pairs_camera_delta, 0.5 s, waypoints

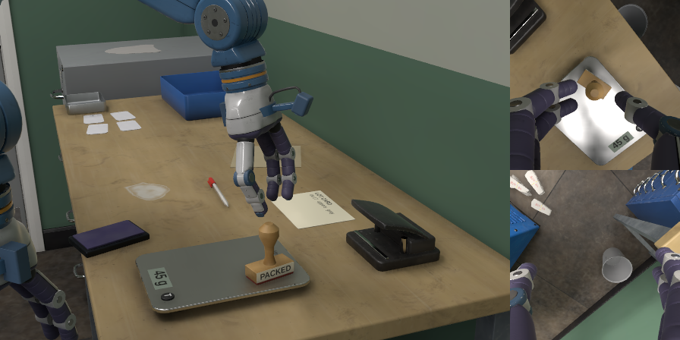R -231 183 612, 2 94 33, 45 -31 84, 126, tips 0 -75 146, 12 74 147, -12 74 147. L 20 35 880, 21 95 24, -44 31 -84, 41, tips 0 31 145, 12 -27 146, -12 -27 146. Camera 460, -3 -94 -33

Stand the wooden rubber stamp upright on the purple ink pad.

R: position x=+0 y=+0 z=+0 rotation rx=+0.0 ry=+0.0 rz=-0.1 | L: position x=+0 y=+16 z=+5 rotation rx=+0.0 ry=+0.6 rz=-0.2 grip=+6 thumb thumb_x=+0 thumb_y=+2 thumb_z=+1 index index_x=+0 index_y=-4 index_z=+1 middle middle_x=+0 middle_y=-4 middle_z=+1
